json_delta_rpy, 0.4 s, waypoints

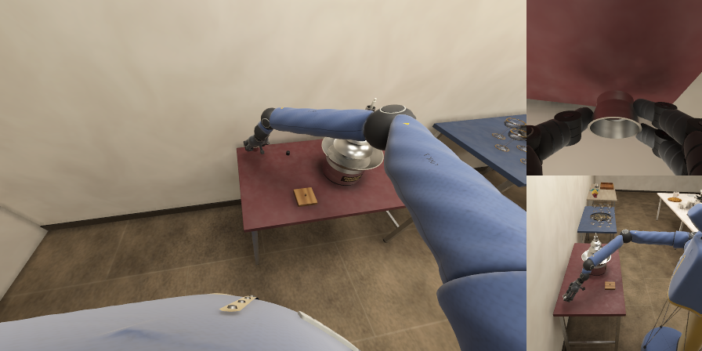R 949 310 79, 51 32 -80, -53 85 1, 44, tips 0 -35 176, 15 30 178, -15 34 178. Base. Camera 134 21 768, 64 19 -74, 28 -96 0

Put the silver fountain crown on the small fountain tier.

{"arm": {"position": {"x": -1.2, "y": -93.1, "z": 115.0}, "rotation": {"roll": -0.4, "pitch": 0.2, "yaw": -5.2}, "grip": 0.19, "thumb": {"thumb_x": 0.0, "thumb_y": 11.0, "thumb_z": -2.9}, "index": {"index_x": 0.0, "index_y": -8.1, "index_z": -2.4}, "middle": {"middle_x": 0.0, "middle_y": -8.6, "middle_z": -1.7}}}
